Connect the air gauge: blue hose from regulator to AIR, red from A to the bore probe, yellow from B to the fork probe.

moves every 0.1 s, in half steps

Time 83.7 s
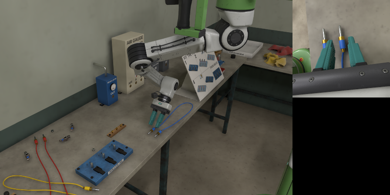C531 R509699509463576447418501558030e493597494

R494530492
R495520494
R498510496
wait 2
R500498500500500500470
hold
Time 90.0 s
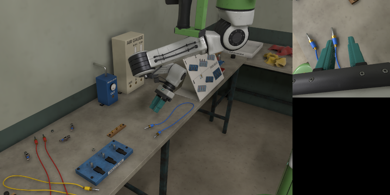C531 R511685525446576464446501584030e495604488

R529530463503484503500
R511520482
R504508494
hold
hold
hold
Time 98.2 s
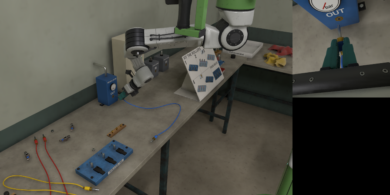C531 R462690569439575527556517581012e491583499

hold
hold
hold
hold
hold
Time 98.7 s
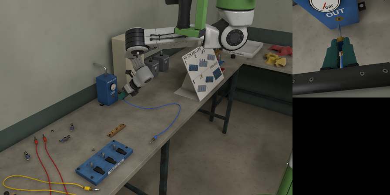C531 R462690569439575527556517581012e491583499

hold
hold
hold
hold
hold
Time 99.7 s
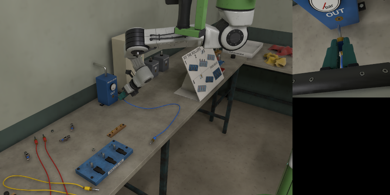C531 R462690569439575527556517581012e491583499

hold
hold
hold
hold
hold
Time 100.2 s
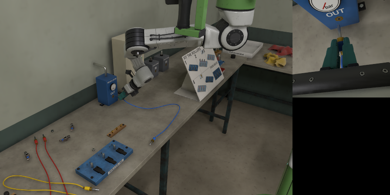C531 R462690569439575527556517581012e491583499

hold
hold
hold
hold
hold
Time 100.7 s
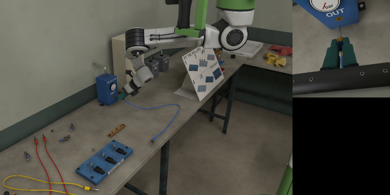C531 R462690569439575527556517581012e491583499

hold
hold
hold
hold
hold
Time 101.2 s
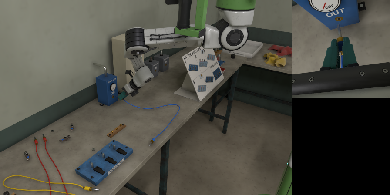C531 R462690569439575527556517581012e491583499

hold
hold
hold
hold
hold
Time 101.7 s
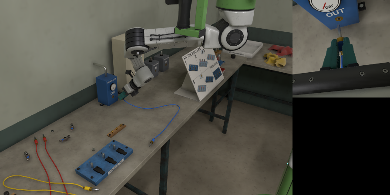C531 R462690569439575527556517581012e491583499

hold
hold
hold
hold
hold
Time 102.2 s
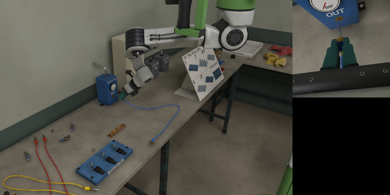C531 R462690569439575527556517581012e491583499

hold
hold
R495506504497500497500e501506502
R489510509496500495500e502512504
R486508513498500495500e502514504
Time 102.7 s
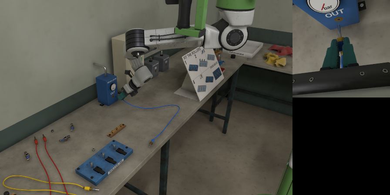C531 R461691570440576525556517581012e491584499

R488504512498500496500e502512504
R489502509e501506502
R489500509e501506508
R485500511
R481498515
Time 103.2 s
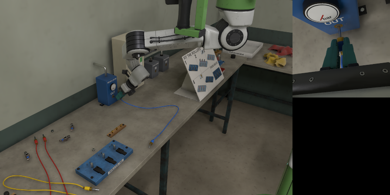C531 R458692572441577525557517581012e491586501

R479498516
R479498516
R477498517
R475498518
R473498519
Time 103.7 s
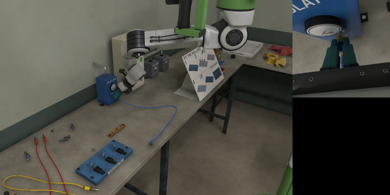C531 R453692576442578524556517581012e492586504

R478498514
R483498512
R485498511
R492498506
R501498502
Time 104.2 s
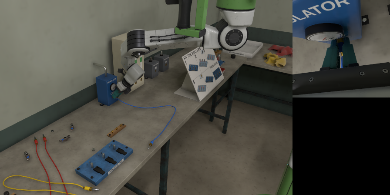C531 R452692576442578524557517581012e492586505

R504498498
R507498497
R507498497
hold
hold
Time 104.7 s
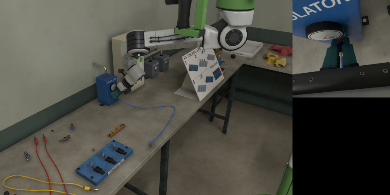C531 R452692576441577525557517581012e491587504

hold
hold
hold
hold
hold
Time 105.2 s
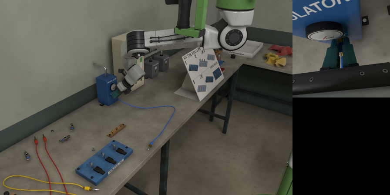C531 R452692576441577525557517581012e492587504

R509498496
hold
hold
hold
hold
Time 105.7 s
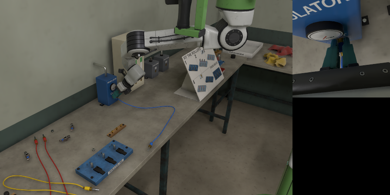C531 R452692576441577525557517581012e492587504

hold
hold
hold
hold
hold
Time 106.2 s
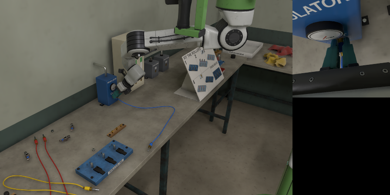C531 R452692576441577525557517581012e492587504

hold
hold
hold
hold
hold
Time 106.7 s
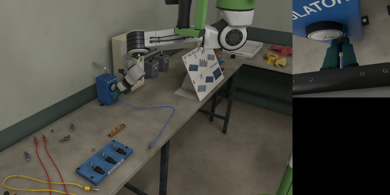C531 R452692576441577525557517581012e492587504

hold
hold
hold
hold
hold
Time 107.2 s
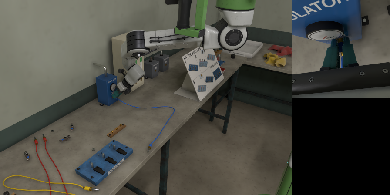C531 R452692576441577525557517581012e492587504

hold
hold
hold
hold
hold
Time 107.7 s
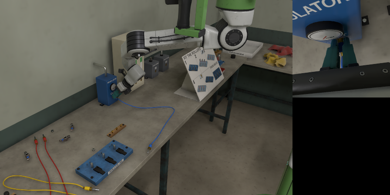C531 R452692576441577525557517581012e492587504

hold
hold
hold
hold
hold
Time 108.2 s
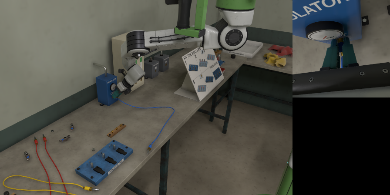C531 R452692576441577525557517581012e492587504

hold
hold
hold
hold
hold
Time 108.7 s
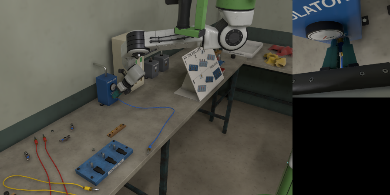C531 R452692576441577525557517581012e492587504

hold
hold
hold
hold
hold
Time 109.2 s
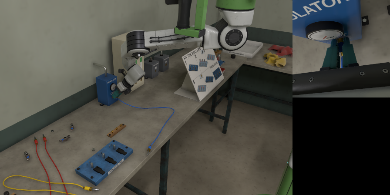C531 R452692576441577525557517581012e492587504

hold
hold
hold
hold
hold
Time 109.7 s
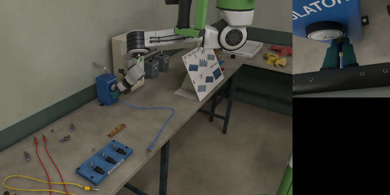C531 R452692576441577525557517581012e492587504

hold
hold
hold
hold
hold
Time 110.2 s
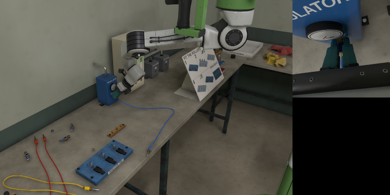C531 R452692576441577525557517581012e492587504

hold
hold
hold
hold
hold
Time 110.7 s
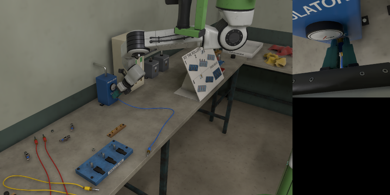C531 R452692576441577525557517581012e492587504

hold
hold
hold
hold
hold
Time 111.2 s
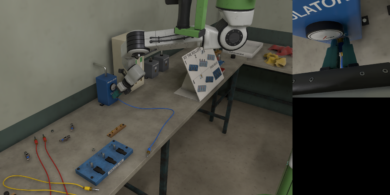C531 R452692576441577525557517581012e492587504

hold
hold
hold
hold
hold
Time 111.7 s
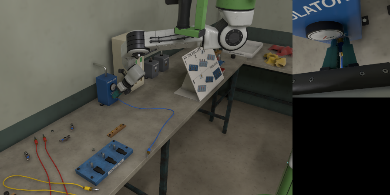C531 R452692576441577525557517581012e492587504

hold
hold
hold
hold
hold
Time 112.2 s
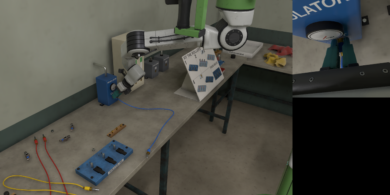C531 R452692576441577525557517581012e492587504

hold
hold
hold
hold
hold
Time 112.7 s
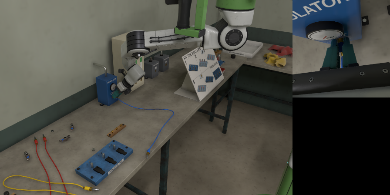C531 R452692576441577525557517581012e492587504

hold
hold
hold
hold
hold
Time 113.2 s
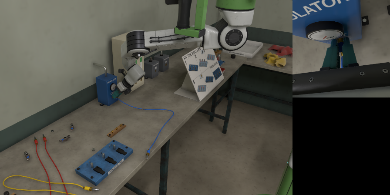C531 R452692576441577525557517581012e492587504

hold
hold
hold
hold
hold
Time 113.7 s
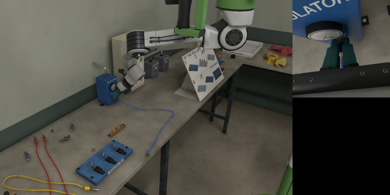C531 R452692576441577525557517581012e492587504

hold
hold
hold
hold
hold
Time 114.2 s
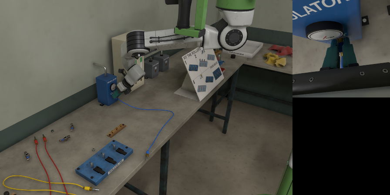C531 R452692576441577525557517581012e492587504

hold
hold
hold
hold
hold
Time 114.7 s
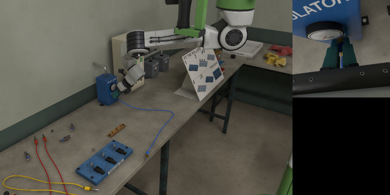C531 R452692576441577525557517581012e492587504

hold
hold
hold
hold
hold
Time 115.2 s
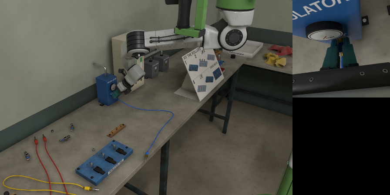C531 R452692576441577525557517581012e492587504

hold
hold
hold
hold
hold
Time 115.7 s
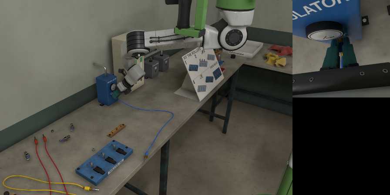C531 R452692576441577525557517581012e492587504

hold
hold
hold
hold
hold
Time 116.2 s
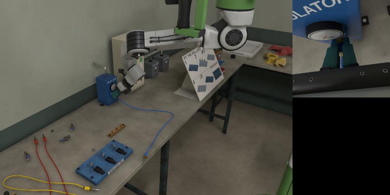C531 R452692576441577525557517581012e492587504

hold
hold
hold
R504500498499500498518
R502500499
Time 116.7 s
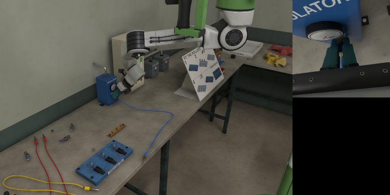C531 R452692576441577525557517581012e492587504

R500500500500500500500
hold
hold
hold
hold
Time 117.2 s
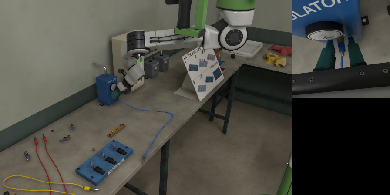C531 R452692576441577525557517581030e492587504

hold
hold
hold
hold
hold
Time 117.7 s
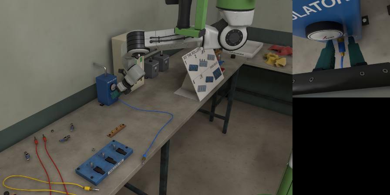C531 R452692576441577525557517581030e492587504

R516484493503498501500
R534470487505494502500
R545464482511486506500
R545470484518478510500
R543480487521474512500
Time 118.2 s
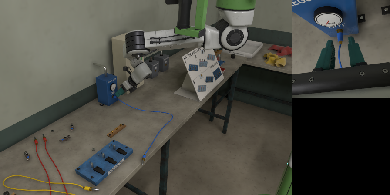C531 R460686573436573525549513587030e491586498

R536486488522472514500
R532492483521470512500
R530492473519468513500
R530492460514464511500
R531496448510462507500
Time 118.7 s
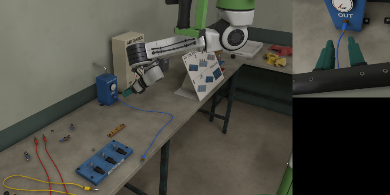C531 R469683567423561517522501598030e493597494

R529498434505462502500
R527498424504462498500
R526498418501462493500
R526500413501464488500
R525500410501464488500
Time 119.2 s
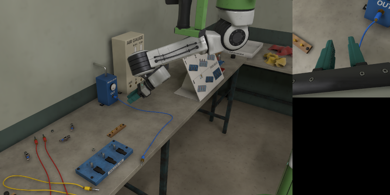C531 R476683547423564493489497599030e495602484

R525500410501464488500
R527500411501464488500
R527500411504462489500
R527500411504462489500
R526500411504464489500
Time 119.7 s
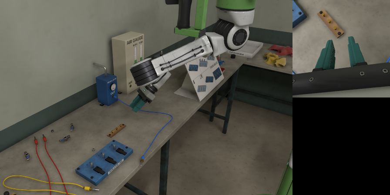C531 R483683524436572472457497590030e499605468

R526500411506464489500
R528500412507464490500
R529500414507464490500
R529500414507462490500
R530500416506462493500
